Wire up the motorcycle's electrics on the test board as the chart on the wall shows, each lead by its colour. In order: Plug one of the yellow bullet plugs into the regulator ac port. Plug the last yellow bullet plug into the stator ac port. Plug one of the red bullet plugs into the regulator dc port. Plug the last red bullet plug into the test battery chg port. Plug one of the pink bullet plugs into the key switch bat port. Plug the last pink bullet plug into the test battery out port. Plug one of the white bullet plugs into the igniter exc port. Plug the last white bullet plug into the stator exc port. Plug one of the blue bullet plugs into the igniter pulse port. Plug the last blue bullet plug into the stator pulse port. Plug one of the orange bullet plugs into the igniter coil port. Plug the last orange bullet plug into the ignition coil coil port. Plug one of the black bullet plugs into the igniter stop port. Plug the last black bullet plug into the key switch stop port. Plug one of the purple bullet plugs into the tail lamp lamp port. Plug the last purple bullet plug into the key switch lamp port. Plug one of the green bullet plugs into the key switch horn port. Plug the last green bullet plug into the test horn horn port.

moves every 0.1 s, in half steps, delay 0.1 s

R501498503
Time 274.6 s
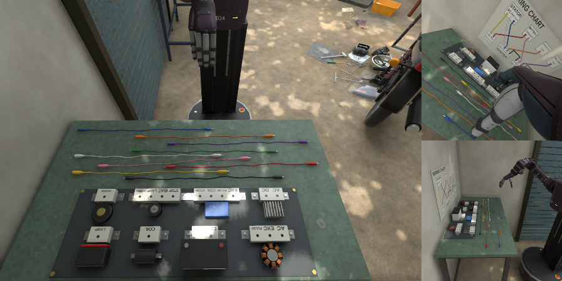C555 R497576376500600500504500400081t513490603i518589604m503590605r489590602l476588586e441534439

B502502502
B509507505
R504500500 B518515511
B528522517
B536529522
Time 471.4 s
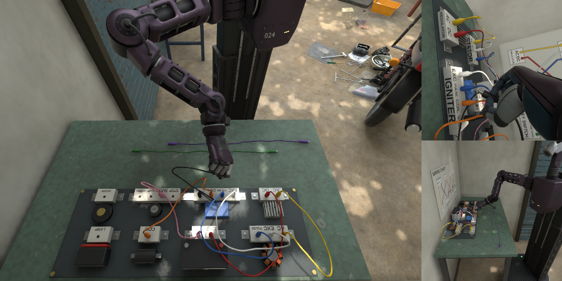C555 R501632313467582452558478422000t516530590i516547591m505538552r492536547l482535543e448564376

R389510484469466561500e465522570
R391522472471470555500e483514539
R411530465478478541500e501506503
R444532466490488522500t502520487i504482487e511506483
R473524475t501517490i503484490l500500499e511508481
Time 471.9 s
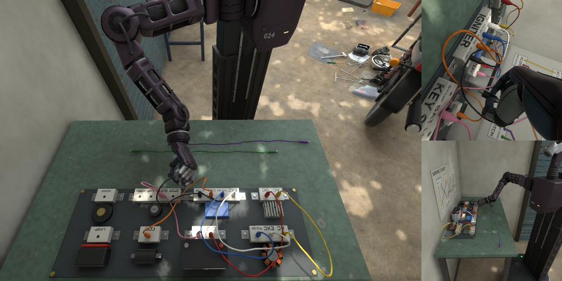C555 R471635306453541422586498448000t516530590i516547591m505538552r492536547l482535543e441568388

R492512488t501515491i503486492e507506492
Rt501511494i502490495r500501499e503504499
Rr500501500
hold
hold
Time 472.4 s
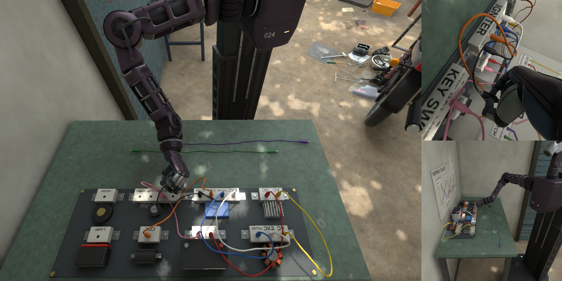C555 R467638303454539420586500450000t515529590i515547592m505538552r492536546l482535542e442569386

R503510499
R504520500496500500500
R504526500
R504526500496500500500e509516486
R504522500
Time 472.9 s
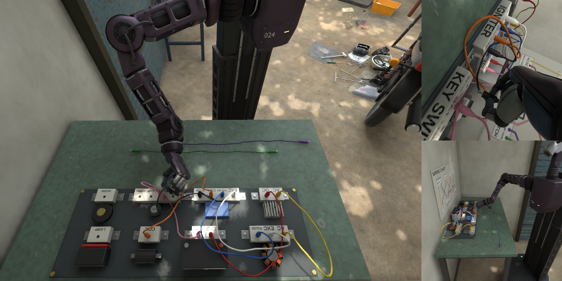C555 R468641303454537420586499450001t515529590i515547592m505538552r492537547l482535542e444570383

R502520501
R502514501
R502514501
R501512503
R500512504
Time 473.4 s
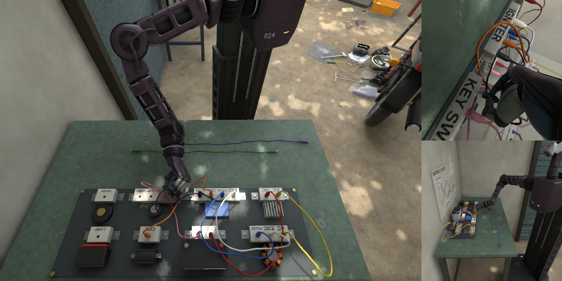C555 R468646303454536419586499450001t515529590i515547592m505538552r492537547l482535542e446573381

R499510504500500500500t502513493i503488492
Rt502515491i503485490
Rt503517490i504484488
Rt503519488i504482487
Rt504521486i505480485
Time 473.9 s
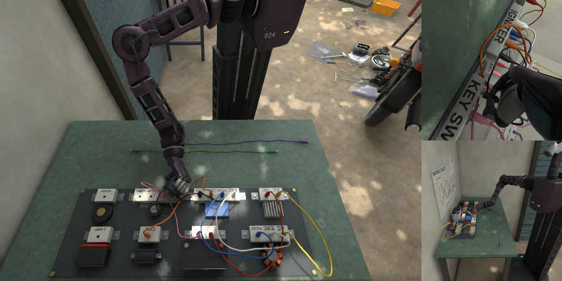C555 R468647303454536419586498450000t514530590i516547591m505538552r492537547l482535542e446574380

R499506502t504522486i505480485
R497510501
R497514503
R496518505
R496520505
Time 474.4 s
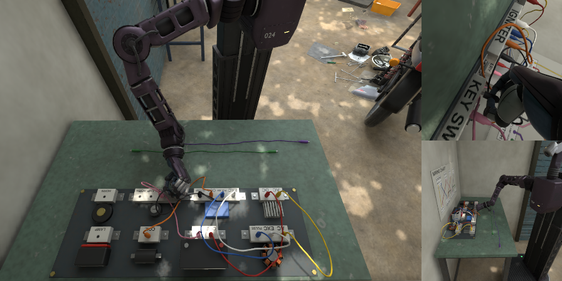C555 R468647303454536419586498450000t513531589i516547591m505538552r492537547l482535542e447575380

R494520504
R494518504
hold
hold
hold
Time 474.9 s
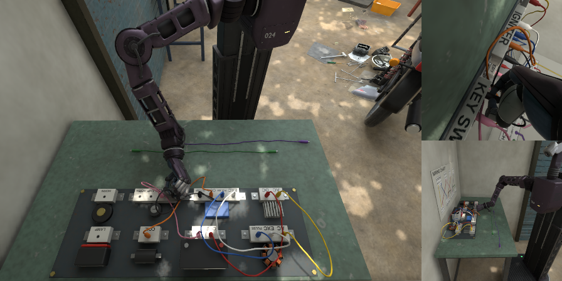C555 R468649303454536419586498450000t511531589i515548591m505538552r492537547l482535542e447576379

R499500502t508520487i505479484
R503492499
R504492500
hold
Rt505518490i504483488
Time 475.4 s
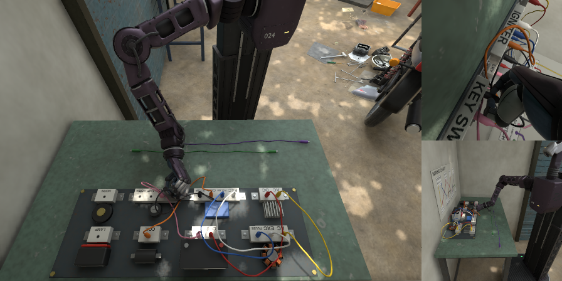C555 R468649303454537419586499450000t514530589i516547591m505538552r492537547l482535542e447575380

Rt505513493i503487491m500501499r500500499l500501500
Rt504512494i502488493
R502498501t502507497i501493497l501500500
Rt499501500i500499500m500499501r500500501l500499500
Rt499498500i499502500
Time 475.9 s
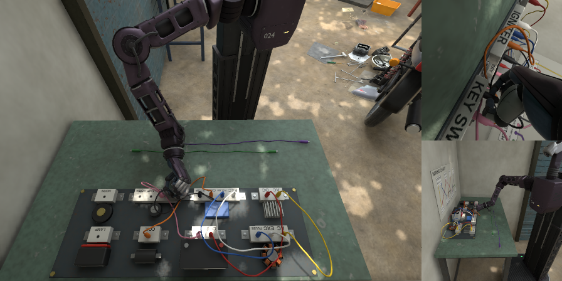C555 R468648303454536419586499450001t515529590i516547592m505539552r492537546l481536542e447575380

Rt500497499i500504499
R506496507t500494500i499507499m500499502r500500501l500500501
R513492518t500494501m500500505r500498505l501499503
R518472532503506499500t500497501m500500506r500499503l501498505
R520444544504514495500t501500500m500500505r500498505l501499503
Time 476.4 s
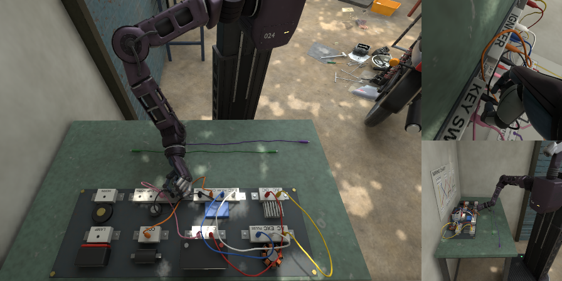C555 R469647305453537419586499450011t514522591i515555591m505537556r492535550l482534544e446574380

R514414542507528492500m500500505r500499504
R502396529509546486500t500501500l500500501
R481396510514558484500t500501500
R456410497518562481500m500500501r500500502l500500501
R432434487518562481500l500500501
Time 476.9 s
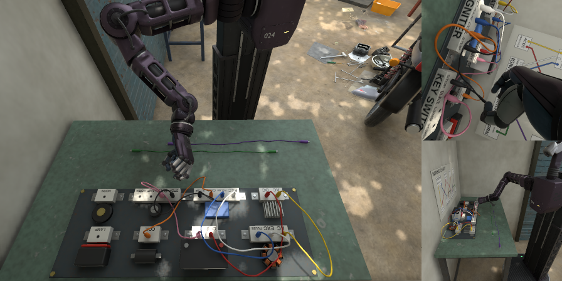C555 R468626312434548442565496424010t514524591i514555591m505537562r492534554l482533547e440567391

R414458479515560482500l500500501
R417480477512550485500l500500501
R437492481508534490500l500500501
R464498489504520495500l501500502
R484500496
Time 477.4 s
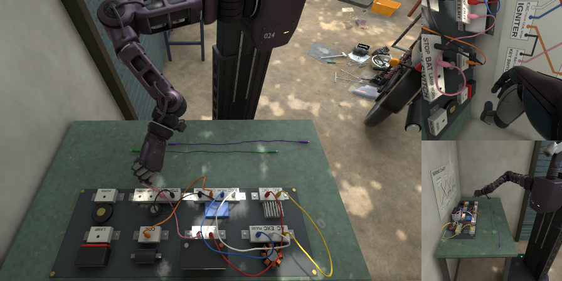C555 R451619309425561475531499405010t514524590i514556591m505537562r492534556l482533548e440565392

hold
hold
hold
B500503497
B499513488
B499528476
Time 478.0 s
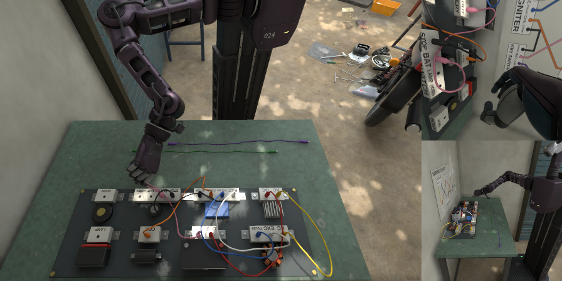C555 R448619309424562479527500404009t514524590i514556591m505537562r492534556l483533550e440565392

B500542464
B500553454
B500561446
B500565443
B501563444
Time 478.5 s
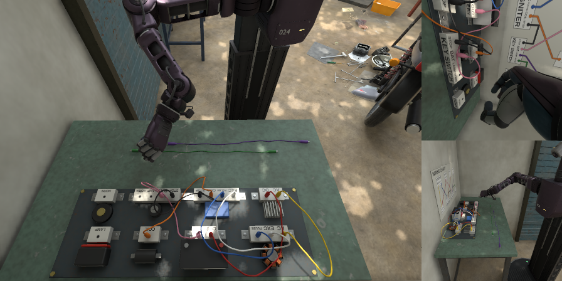C555 R452619329422562489514500401009t514524590i514556591m505537562r492534556l483533550e454565413

B501558449
B500549456
B499538466
B499524478
hold
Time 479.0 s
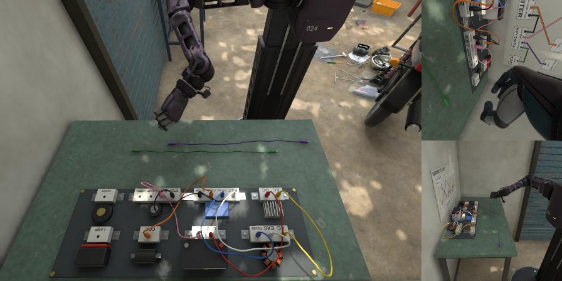C555 R459619354421562502497500400009t514524590i514556591m505537562r492534556l483533550e476565436

hold
hold
hold
hold
hold
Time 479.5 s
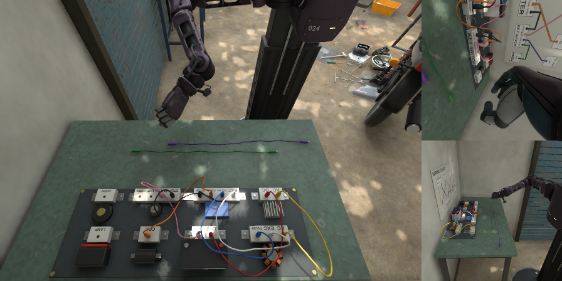C555 R459620356422562503496500400009t514524590i514556591m505537562r492534556l483533550e478565438

hold
hold
R501516496
R504536495
R504572495
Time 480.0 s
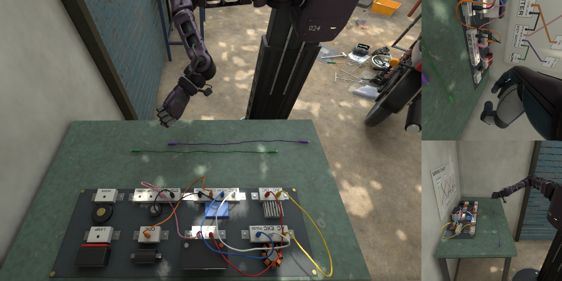C555 R460620356422562503495500400009t514524590i514556591m505537562r492534556l483533550e478565437

R501596496500498500500
R501592498
R502568501
R504534501
hold
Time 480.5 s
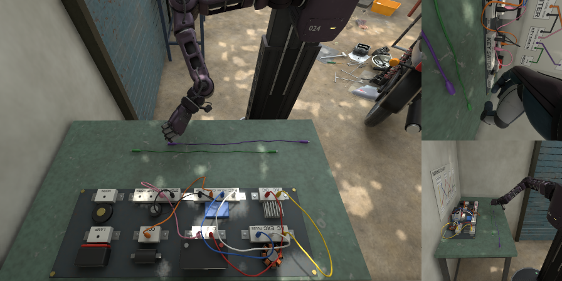C555 R460639355421562503496500400009t514524590i514556591m505537562r492534556l483533550e479570429

hold
hold
R501512503502498501500
R502530505
R504554508501496503500
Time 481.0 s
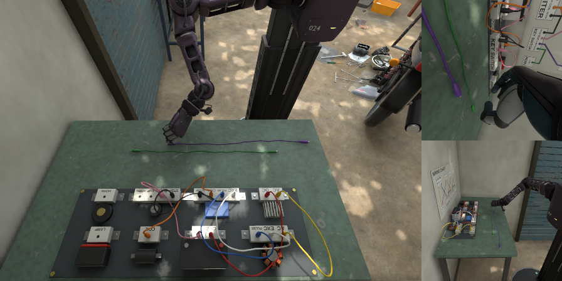C555 R460641355421562503497500400009t514524590i514556591m505537562r492534556l483533550e479570428

R504568508499496502500
R504562506
R503546503
R502528501
R502520501
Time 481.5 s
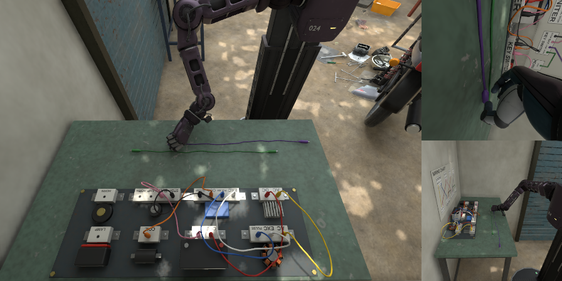C555 R460656357421561501499500400009t514524590i514556591m505537562r492534556l483533550e481576422

R502510501
hold
hold
Rt501504500i501495500
hold
hold
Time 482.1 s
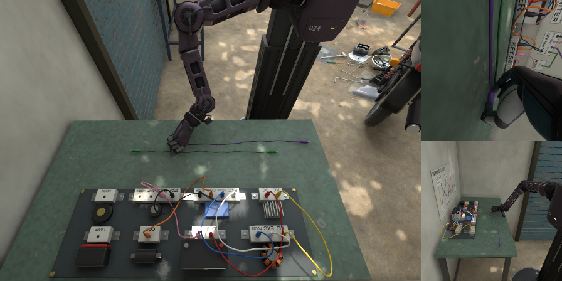C555 R460658357421561501499500400009t514524590i514555592m505537562r492534556l483533550e482578421

Ri501495500
Ri500495500
Rt500497501i501495500
Rt500496500i501494499
Ri501494499
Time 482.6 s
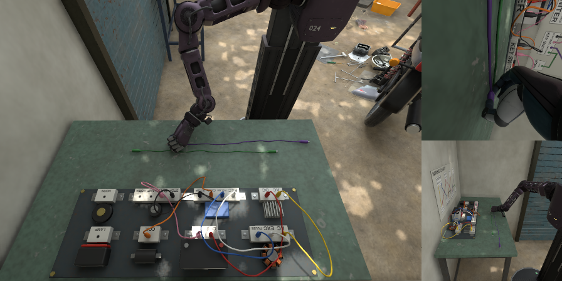C555 R460657356421561501499500400003t515528590i515551592m505537562r492534556l483533550e482578421

Ri501494499
Ri501494499
hold
Ri501494499
Rt501504499i501496498
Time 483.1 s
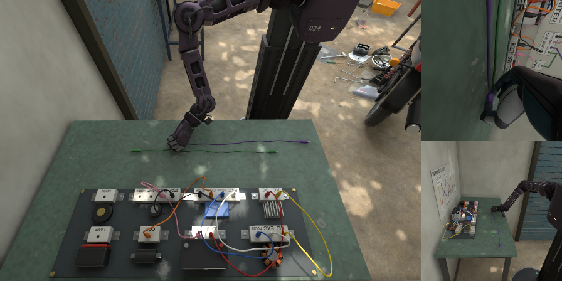C555 R460657356421561501499500400005t514524590i515546592m505537562r492534556l483533550e482578421

Rt501513495i502488492m500500498r500500498l500500498
Rt502521489i504481485m500500497
Rt503523486i505479482r500500497l500500498
R501498503t503523485i505478481m500500497l500500498
R501484503t503524485r500500498
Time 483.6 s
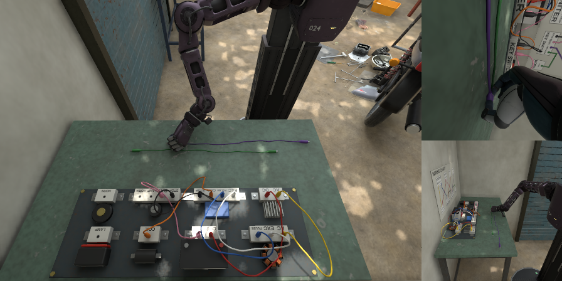C555 R460657356421561501499500400002t514526590i516545592m505537559r492534554l482533548e482578421

R499468502496504499500i506477480m500500497r500500498l500500498
R499454502485516490500t503521487i505479483r500500498
R499450502470530478500t503516491i504483487m500500497r500500498l500501498
R497452501454544468500t502512494i503486491r500500498
R497456501446552463500m500500498r500500498l500501498
